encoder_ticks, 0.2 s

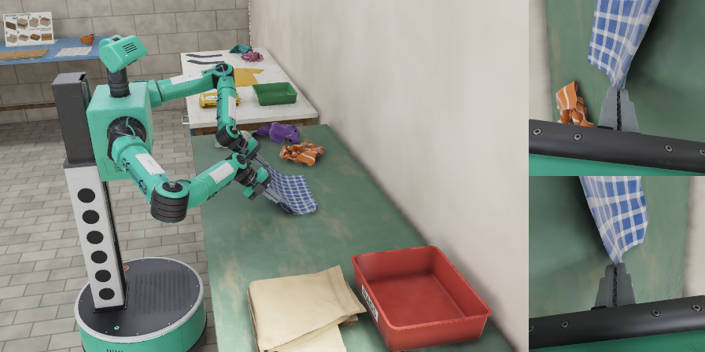R joints 75 71 -88 128 -145 63 -19, 580 -325 72, 71 -1 -70, 70 1 71, 2. L joints 99 10 -113 110 45 -79 21, 589 -39 72, 71 0 -70, -70 1 -71, 2. Torso joints 546. Base. Camera 289 -1908 968, 14 88 -45, 98 -17 -3
2897,2854,1048,3503,401,2765,1829,2,3179,2165,764,3304,2564,1144,2293,2,546,0,0,2048

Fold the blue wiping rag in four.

2860,2869,1043,3529,341,2757,1864,1,3160,2156,748,3327,2529,1120,2331,1,546,0,0,2048
